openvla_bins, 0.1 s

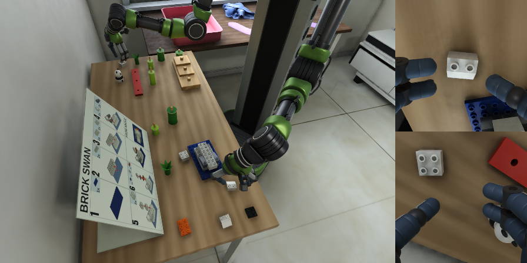R -409 -392 1151, -2 65 76, 79 48 -38, 43, tips 0 -31 145, 12 30 147, -12 30 147. L 119 177 750, -1 65 76, -100 3 -3, 44, tips 0 31 129, 12 -30 131, -12 -30 131. Base. Camera 1464, 2 -65 -76

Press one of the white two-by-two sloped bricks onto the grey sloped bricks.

128 128 128 128 128 128 88 128 128 128 128 128 128 128 128 128 128 130 131 128 128 128 90 128 128 128 128 128 128 128 128 128 128 128 128
